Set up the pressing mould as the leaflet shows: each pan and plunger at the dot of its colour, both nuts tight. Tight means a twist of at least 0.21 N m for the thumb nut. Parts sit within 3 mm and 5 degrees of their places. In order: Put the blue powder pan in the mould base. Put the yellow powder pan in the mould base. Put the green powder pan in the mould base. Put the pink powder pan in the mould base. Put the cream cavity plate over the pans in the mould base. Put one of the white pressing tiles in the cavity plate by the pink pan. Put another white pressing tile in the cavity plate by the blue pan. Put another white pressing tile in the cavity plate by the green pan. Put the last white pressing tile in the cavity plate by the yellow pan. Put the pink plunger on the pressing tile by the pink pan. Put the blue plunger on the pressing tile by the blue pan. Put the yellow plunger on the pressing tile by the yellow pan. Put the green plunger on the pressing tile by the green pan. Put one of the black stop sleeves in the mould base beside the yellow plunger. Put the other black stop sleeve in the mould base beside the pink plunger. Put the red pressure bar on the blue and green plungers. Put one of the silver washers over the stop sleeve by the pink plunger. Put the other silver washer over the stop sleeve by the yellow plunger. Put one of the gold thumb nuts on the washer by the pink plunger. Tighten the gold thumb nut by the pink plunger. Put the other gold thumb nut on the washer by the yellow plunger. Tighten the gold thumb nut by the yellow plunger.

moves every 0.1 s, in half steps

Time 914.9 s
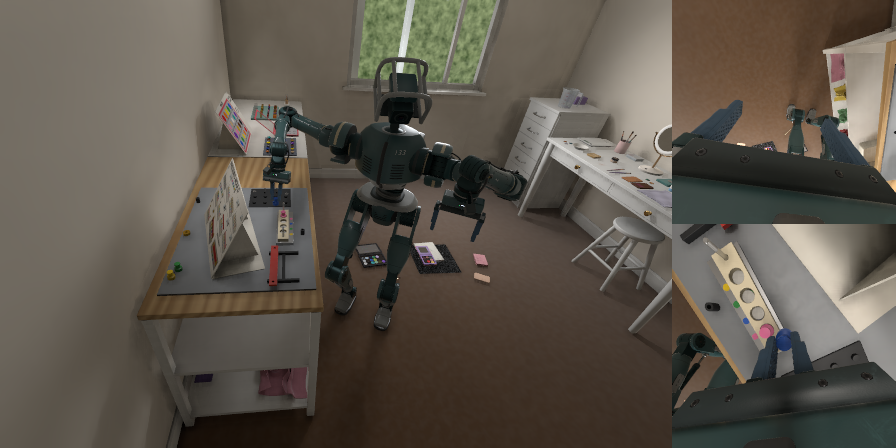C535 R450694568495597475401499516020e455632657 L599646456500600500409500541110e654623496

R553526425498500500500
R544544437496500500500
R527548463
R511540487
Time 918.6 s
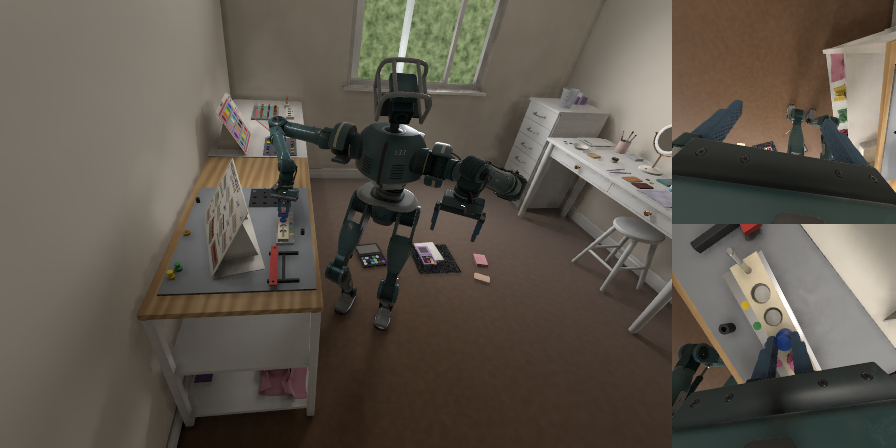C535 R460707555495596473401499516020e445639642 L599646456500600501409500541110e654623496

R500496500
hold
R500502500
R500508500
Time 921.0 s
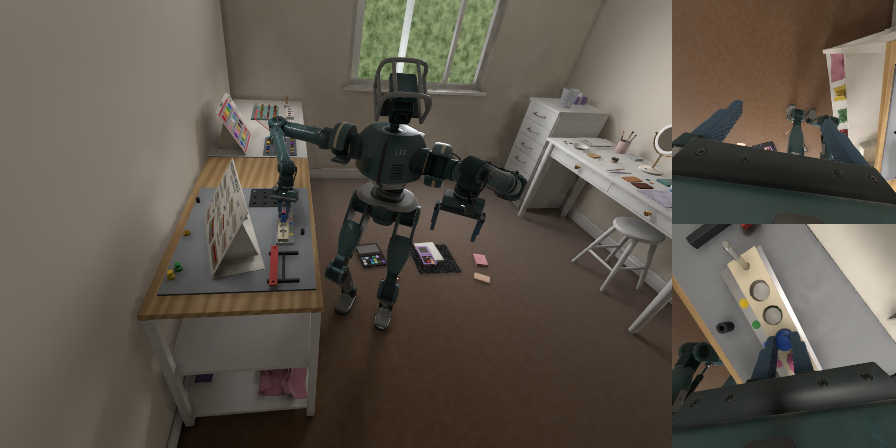C535 R460709555495596473401500516020e445640641 L599646456500600500409500541110e654623496

hold
hold
R498500498500500500514
R498500498500500500508
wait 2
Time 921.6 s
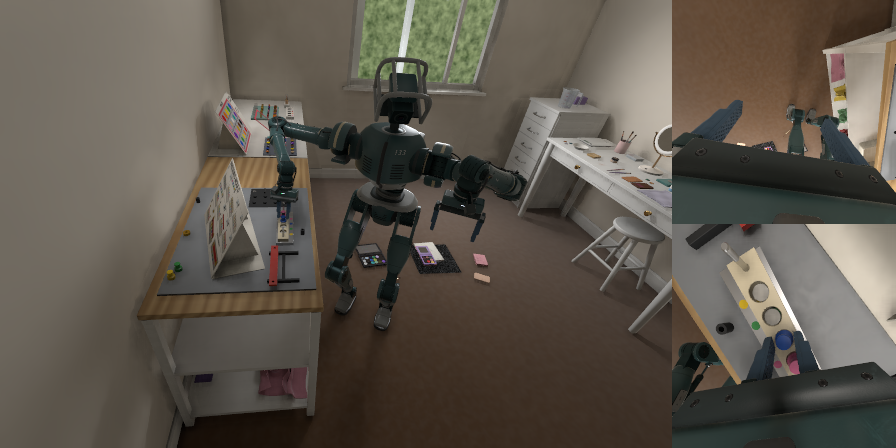C535 R460709555496596473401500516028e445640641 L599646456500600500409500541110e654623496

R500494500
R498480502
R493462511
R477446534e524476546
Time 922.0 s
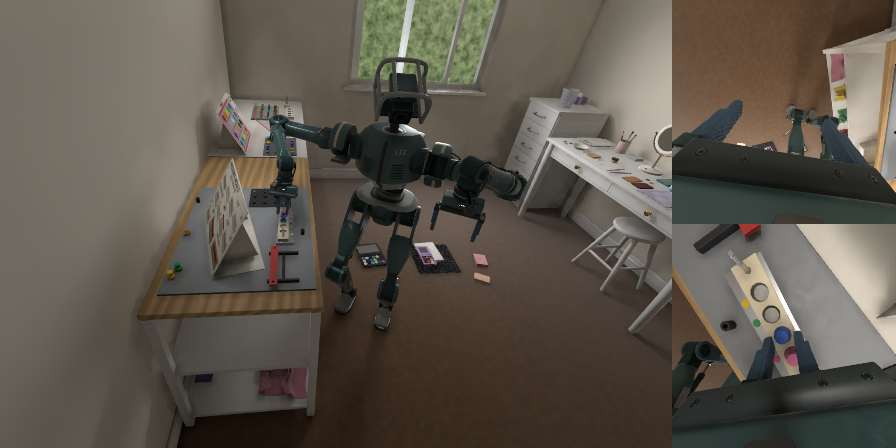C535 R458703557495596473401500516028e446638643 L599646456500600501409500541110e654623496

R463438556e541468570
R456436566e552468581
R452438569e555474575
R450440569500500500500e554484565
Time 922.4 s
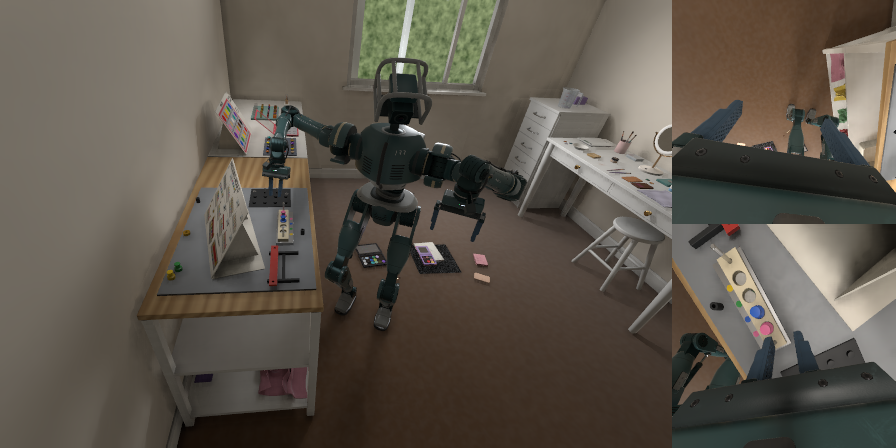C535 R448688571495596473401500516028e457632659 L599646456500600501409500541110e654623496

R451440571e554488555
R451440571
R453438571
R453438571
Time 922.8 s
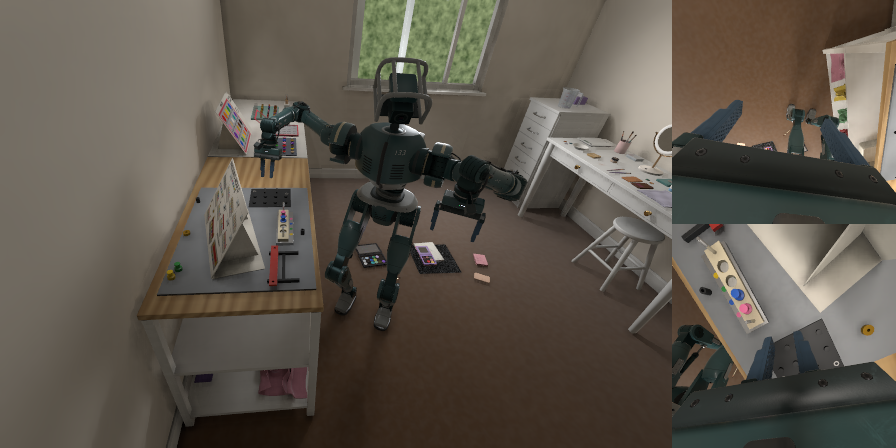C535 R437674587495596473401500516028e468629671 L599646456500600501409500541110e654623496

R451440571
R450440569e522502516
R451440571e515502511
R451440571e511498507
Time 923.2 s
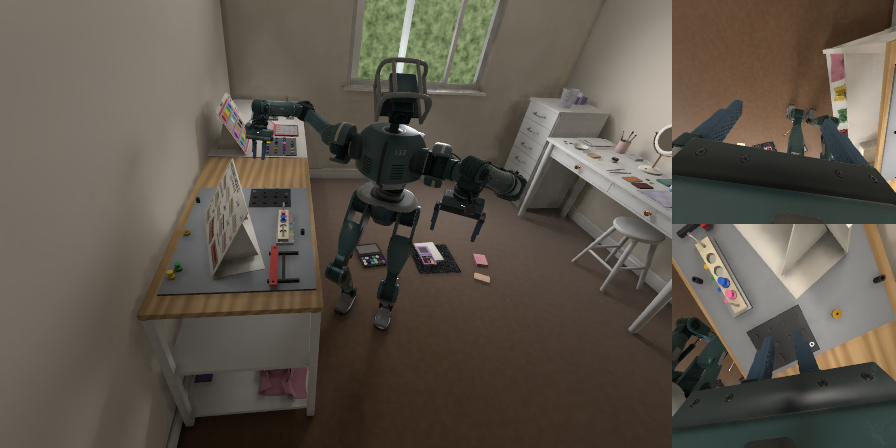C535 R427661603495596472401500516028e474629675 L599646456500600501409500541110e654623496

R451440571e504494502
R454442569
R458446562e502474496
R468460545e506464495
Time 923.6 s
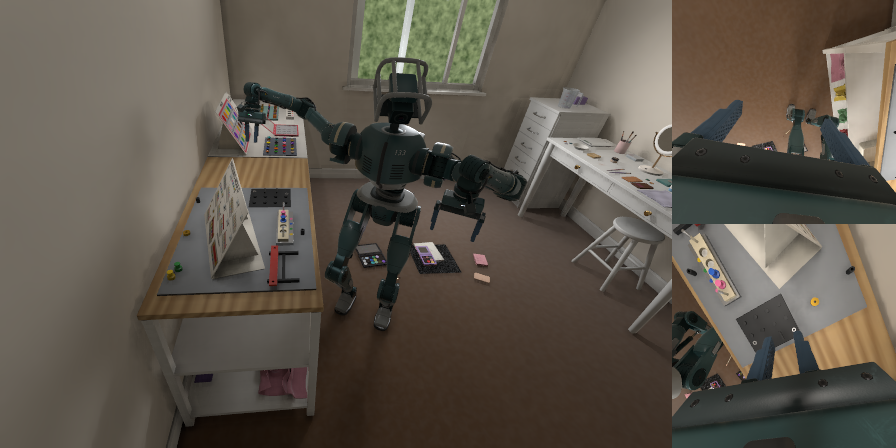C535 R417648618495596472401500516028e475626674 L599646456500600500409500541110e654623496

R479476528
R489490513
hold
R500500500
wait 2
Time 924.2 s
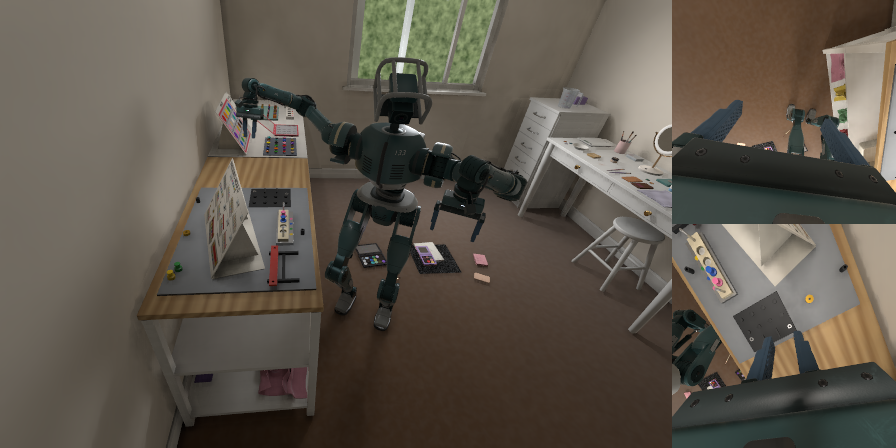C535 R415646620495596473401499516028e475623674 L599646456500600501409500541110e654623496

B501500500
B502501501
B503501501
B504502501
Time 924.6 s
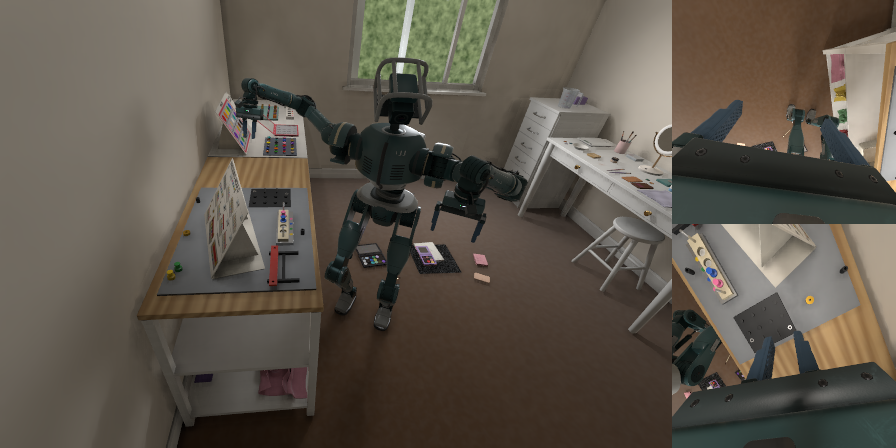C535 R415646619495596473401499516028e475623673 L599646455500600500409500541110e654623495

B505502501
B506503502
B507503502
B508503502
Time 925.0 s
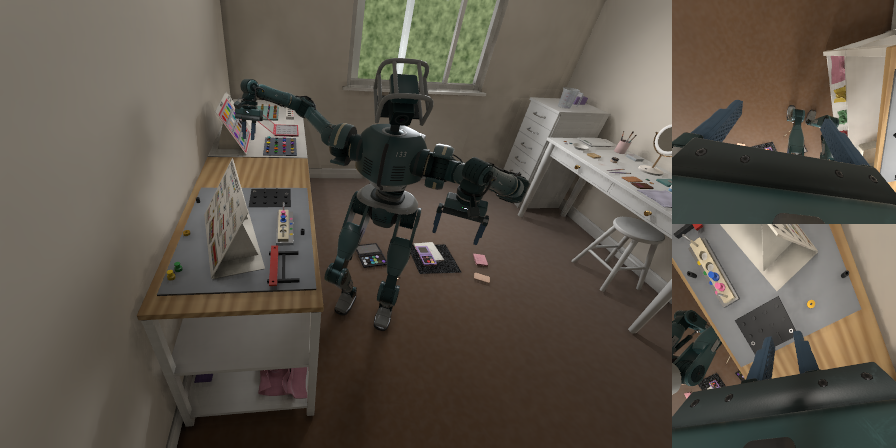C535 R415646615495596473401499515028e475623670 L600646452500600500408500540110e655623493

B509503502
B509504503
B509504503
B509504503
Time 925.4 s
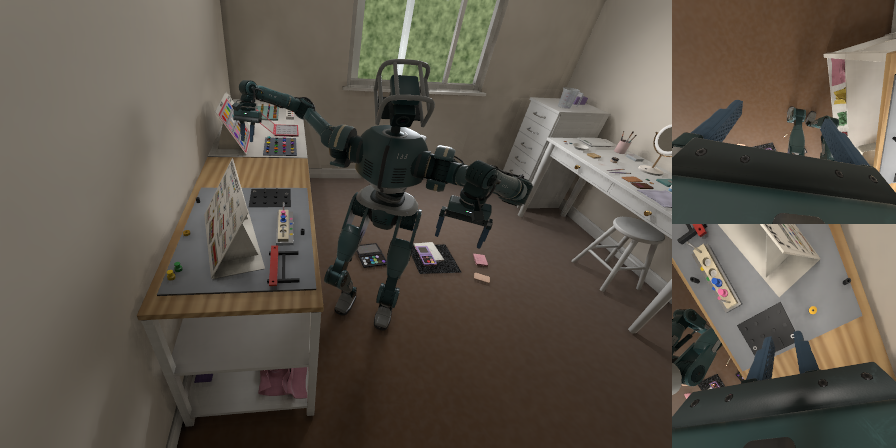C535 R415646609495596473401499514028e474623664 L601646448500600500408500539110e656623489

B510504502
B509503502
B509503503
B509504503
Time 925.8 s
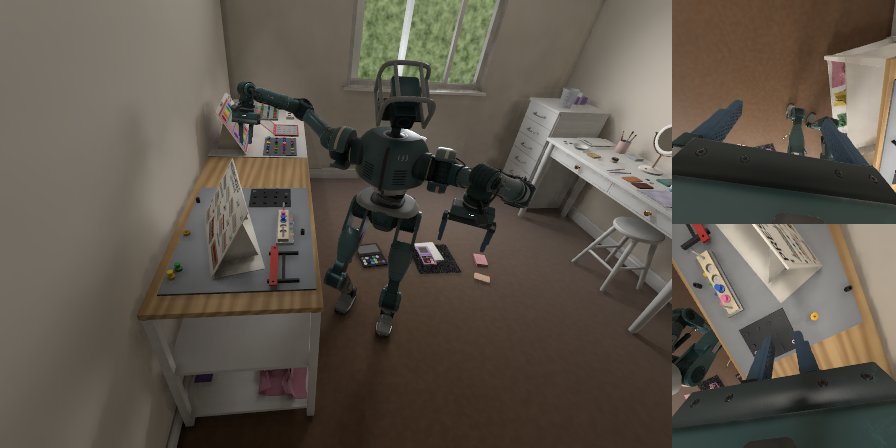C535 R414646603496596473401499513028e473623659 L602646444500600500408500539110e656623485

B508504502
B508503502
B507502502
B506502502
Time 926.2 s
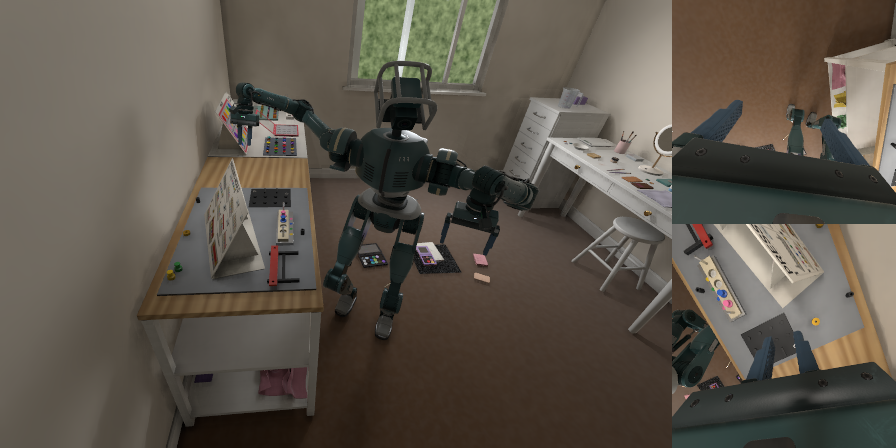C535 R414646599496596473401499513028e473623655 L603646440500600501408500538110e657623482

B505502501
B504502501
B503502501
hold
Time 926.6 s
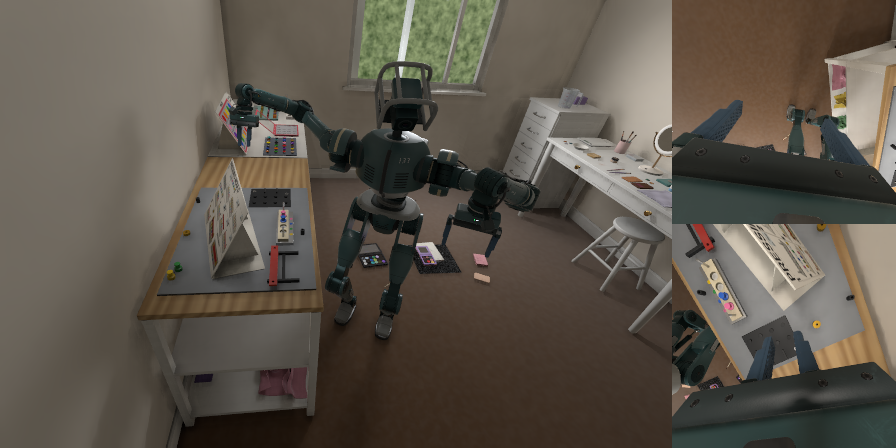C535 R414646596496596473401499512028e472623652 L603646439500600501407500538110e657623480

hold
hold
hold
B501500500
B502500501
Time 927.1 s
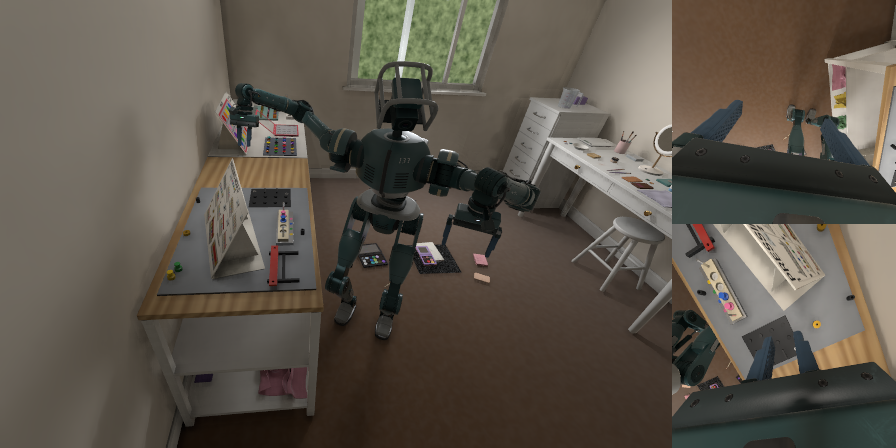C535 R414646597496596473401499513028e472623652 L603646439500600500407500538110e657623480

B502501501
B502501500
B502501500
B503501501
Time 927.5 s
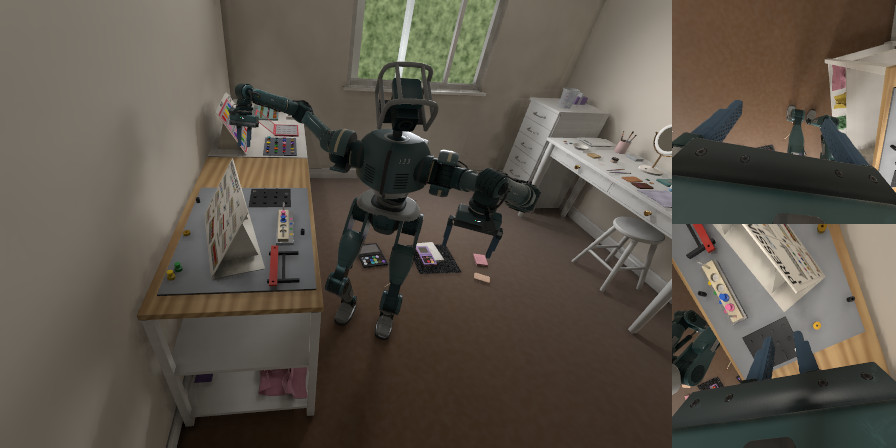C535 R414646595496596473401499512028e472623651 L604646438500600500407500538110e657623479

B503501501
B503501501
B503501501
B503502501
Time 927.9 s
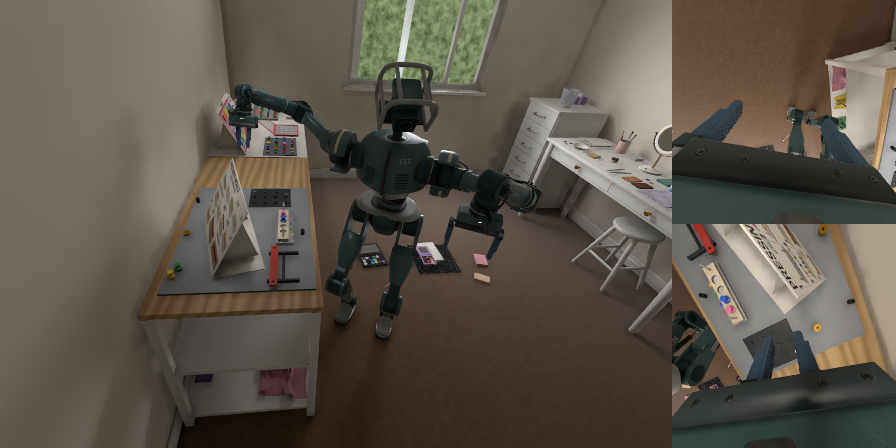C535 R414646593496596473401499512028e472623649 L604646436500600500407500537110e658623478

B504502501
B504502501
B504501501
B504501501
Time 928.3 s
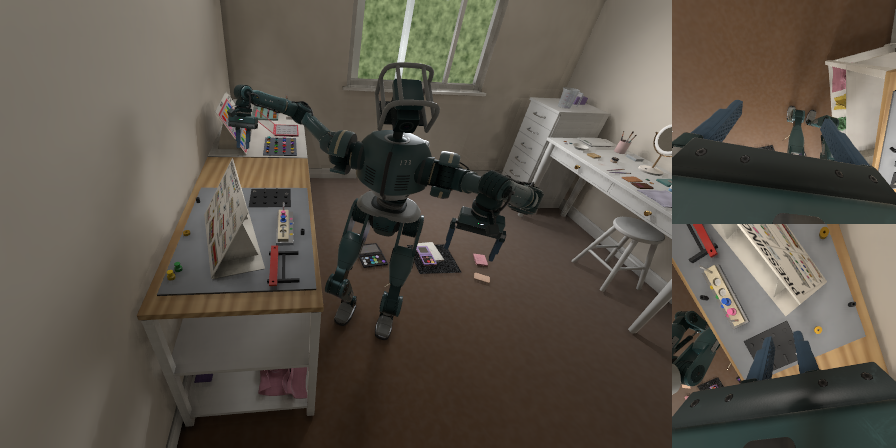C535 R414646591496596473401499512028e472623647 L605646434500600501407500537110e658623476

B505502501
B505502501
B505502502
B505502502
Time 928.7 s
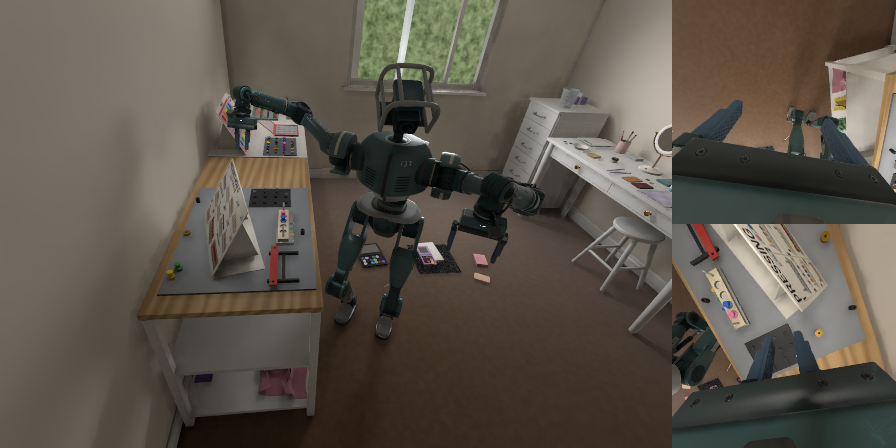C535 R414646588496596473401499511028e471623644 L605646432500600500407500537110e658623474

B504502501
B504502501
B505502502
B505502502
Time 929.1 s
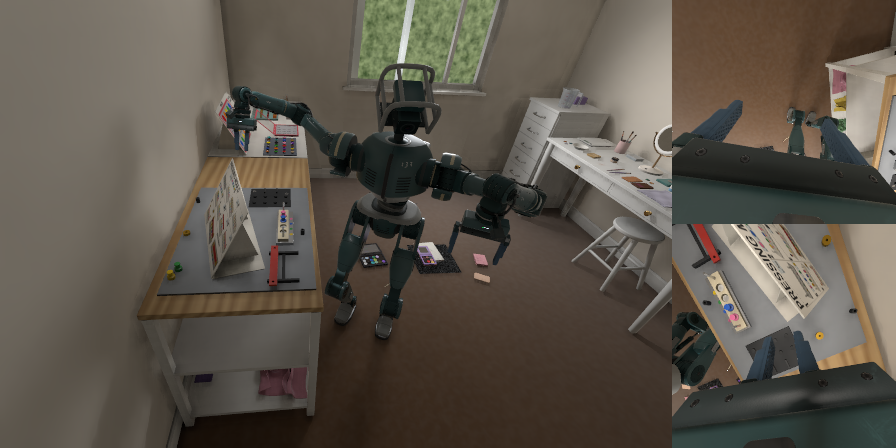C535 R414646586496596473401499511028e471623642 L606646431500600500407500536110e659623473

B505502501
B505502501
B505502501
B505502501
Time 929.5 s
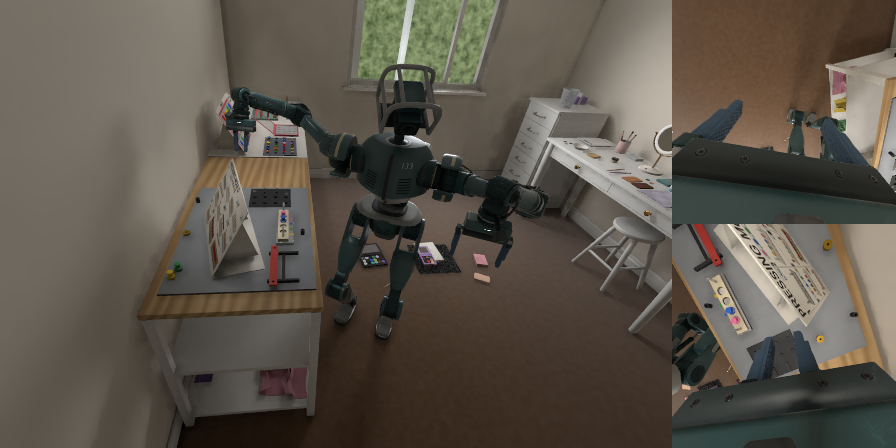C535 R414646582496596473401499510028e471623639 L606646428500600500407500536110e659623471

B505502501
B504502502
B504502502
B504501501
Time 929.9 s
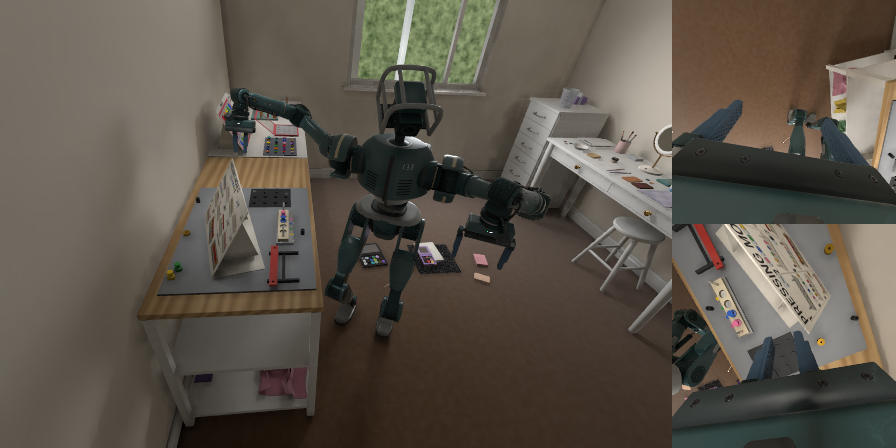C535 R414646579497596473401499510028e471623636 L607646426500600500406500535110e660623469

B504501501
B504501501
B504502501
B503502501
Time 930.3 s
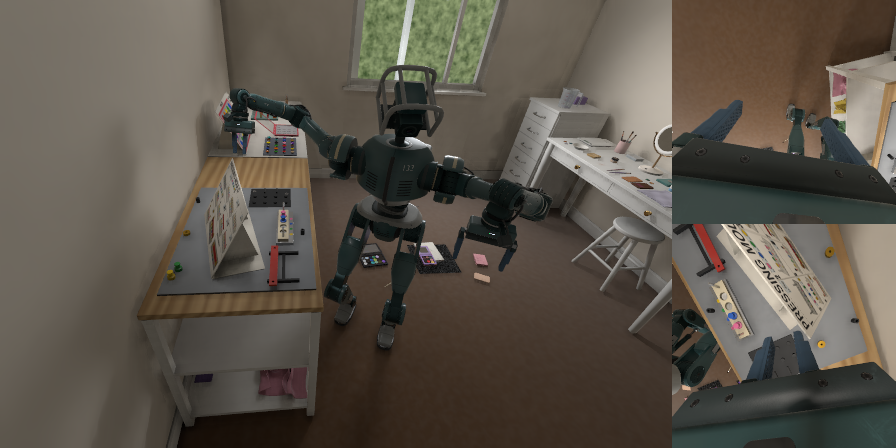C535 R414646577497596473400499510028e470623634 L607646424500600500406500535110e660623467

B503501501
B503501501
hold
B502501500
